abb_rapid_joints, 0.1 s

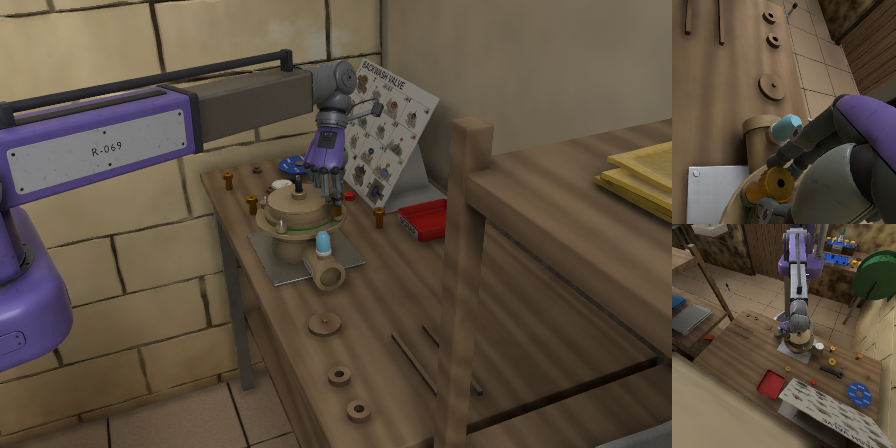R joints -13 86 235 -16 -114 149, 687 85 147, 7 6 -100, -75 -65 -9, 21, tips 15 28 122, 24 64 123, 6 63 123, -8 28 64, -17 31 56. Torso joints 702. Base. Camera 89 -831 694, 48 73 -49, 83 -56 -4
MoveAbsJ [-12.7,86.4,234.5,-16.0,-114.2,148.7], vmax, fine, tool0;
g_MoveTo 21.2;
Set_thumb [15.3,27.7,122.0];
Set_index [23.9,64.4,123.0];
Set_middle [6.3,63.4,123.1];
Set_ring [-7.6,27.9,64.1];
Set_little [-17.0,31.4,56.1];
Set_torso [701.5];
Set_base [0.0,0.0,0.0];

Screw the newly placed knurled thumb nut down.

MoveAbsJ [-13.4,86.4,227.2,-19.1,-112.2,142.2], vmax, fine, tool0;
g_MoveTo 21.7;
Set_thumb [15.3,27.7,121.3];
Set_index [23.7,64.5,122.9];
Set_middle [6.2,64.0,122.7];
Set_ring [-8.1,27.9,64.6];
Set_little [-16.6,31.5,56.6];
Set_base [0.0,0.1,0.0];
